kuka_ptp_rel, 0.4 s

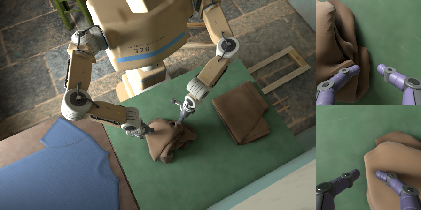R joints 106 28 -123 98 -55 12 86, 411 -207 66, 0 15 -99, 26 95 14, 28, tips 0 -23 146, 0 21 146. L joints 94 -4 -104 69 -68 9 116, 415 3 66, 0 -17 -99, -64 75 -13, 30, tips 0 24 146, 0 -23 146. Torso joints 488. Base. Camera 635 -255 1159, -29 15 -94, 44 90 1

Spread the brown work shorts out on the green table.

R: PTP_REL {A1 -4.98, A2 -2.29, A3 -1.34, A4 -3.75, A5 2.65, A6 -2.83, A7 -4.20}
R: GRIP(31.1)
R: SET_thumb({thumb_x 0.0, thumb_y 0.5, thumb_z 0.6})
R: SET_index({index_x 0.0, index_y 0.9, index_z 0.2})
L: PTP_REL {A1 -4.40, A2 -1.85, A3 -2.55, A4 -4.64, A5 3.06, A6 -1.73, A7 -2.66}
L: GRIP(20.7)
L: SET_thumb({thumb_x 0.0, thumb_y -2.4, thumb_z -0.7})
L: SET_index({index_x 0.0, index_y 2.1, index_z -0.4})
